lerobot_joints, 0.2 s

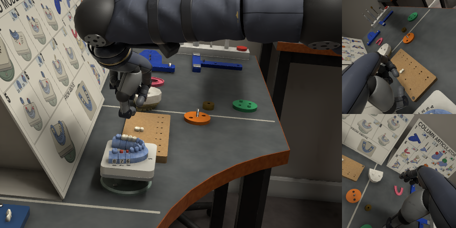R joints 119 11 -79 103 -95 101 -89, 439 49 241, 0 0 -100, 100 0 0, 96, tips 15 -12 123, 21 106 124, 4 106 125, -13 107 122, -28 104 102. L joints -60 132 43 65 161 -84 -100, 551 329 85, -2 -9 -100, 16 98 -9, 10, tips 18 -29 107, 18 -65 108, 6 -44 74, -10 -40 66, -21 -39 59. Torso joints 569. Camera 361 1225 472, 13 -91 -39, -98 -17 9
{"right_j1.pos": 119.2, "right_j2.pos": 11.4, "right_j3.pos": -79.3, "right_j4.pos": 103.3, "right_j5.pos": -95.5, "right_j6.pos": 100.6, "right_j7.pos": -89.4, "right_grip.pos": 100, "right_thumb_x.pos": 14.9, "right_thumb_y.pos": -12.0, "right_thumb_z.pos": 123.1, "right_index_x.pos": 21.1, "right_index_y.pos": 105.6, "right_index_z.pos": 124.2, "right_middle_x.pos": 3.9, "right_middle_y.pos": 106.3, "right_middle_z.pos": 125.3, "right_ring_x.pos": -12.6, "right_ring_y.pos": 106.7, "right_ring_z.pos": 121.6, "right_little_x.pos": -28.2, "right_little_y.pos": 104.3, "right_little_z.pos": 102.2, "left_j1.pos": -60.2, "left_j2.pos": 132.4, "left_j3.pos": 43.1, "left_j4.pos": 64.5, "left_j5.pos": 161.1, "left_j6.pos": -83.7, "left_j7.pos": -100.2, "left_grip.pos": 11, "left_thumb_x.pos": 17.7, "left_thumb_y.pos": -29.0, "left_thumb_z.pos": 106.7, "left_index_x.pos": 17.9, "left_index_y.pos": -65.3, "left_index_z.pos": 108.0, "left_middle_x.pos": 6.5, "left_middle_y.pos": -43.5, "left_middle_z.pos": 74.1, "left_ring_x.pos": -10.1, "left_ring_y.pos": -40.0, "left_ring_z.pos": 65.9, "left_little_x.pos": -21.4, "left_little_y.pos": -38.7, "left_little_z.pos": 59.5, "t1.pos": 569.3}

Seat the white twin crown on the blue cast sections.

{"right_j1.pos": 119.2, "right_j2.pos": 11.4, "right_j3.pos": -79.3, "right_j4.pos": 103.2, "right_j5.pos": -95.4, "right_j6.pos": 100.6, "right_j7.pos": -89.4, "right_grip.pos": 100, "right_thumb_x.pos": 14.9, "right_thumb_y.pos": -12.0, "right_thumb_z.pos": 123.1, "right_index_x.pos": 21.1, "right_index_y.pos": 105.6, "right_index_z.pos": 124.3, "right_middle_x.pos": 3.9, "right_middle_y.pos": 106.3, "right_middle_z.pos": 125.3, "right_ring_x.pos": -12.6, "right_ring_y.pos": 106.7, "right_ring_z.pos": 121.6, "right_little_x.pos": -28.2, "right_little_y.pos": 104.3, "right_little_z.pos": 102.2, "left_j1.pos": -59.5, "left_j2.pos": 134.3, "left_j3.pos": 44.5, "left_j4.pos": 72.2, "left_j5.pos": 159.5, "left_j6.pos": -73.2, "left_j7.pos": -91.2, "left_grip.pos": 11, "left_thumb_x.pos": 17.6, "left_thumb_y.pos": -28.8, "left_thumb_z.pos": 106.6, "left_index_x.pos": 17.8, "left_index_y.pos": -65.3, "left_index_z.pos": 108.0, "left_middle_x.pos": 6.5, "left_middle_y.pos": -43.6, "left_middle_z.pos": 73.7, "left_ring_x.pos": -10.1, "left_ring_y.pos": -40.1, "left_ring_z.pos": 65.7, "left_little_x.pos": -21.1, "left_little_y.pos": -38.7, "left_little_z.pos": 59.5, "t1.pos": 568.9}
